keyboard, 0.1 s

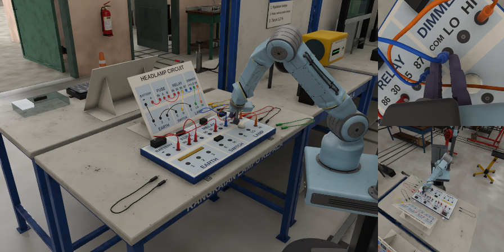R 206 620 1410, -14 84 53, 98 5 17, 11. Base. Camera 666, 0 43 90, 100 0 0

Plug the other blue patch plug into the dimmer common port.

> f5 x10
